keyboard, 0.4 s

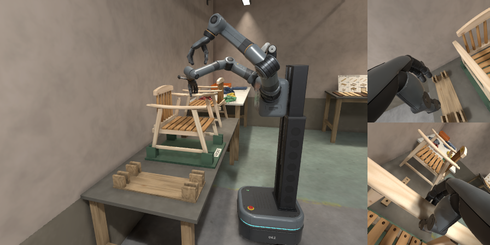R 59 277 1842, 0 100 0, 33 0 94, 41, tips 15 17 123, 26 74 125, 6 75 124, -15 75 121. L 84 10 1267, 1 100 0, 99 -1 -17, 55, tips 17 -11 124, 27 -82 125, 6 -82 125, -16 -82 121. Base. Camera 703, -1 27 96, 100 4 0

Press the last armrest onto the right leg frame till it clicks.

R> d1 f8 e1 x15 L> x1
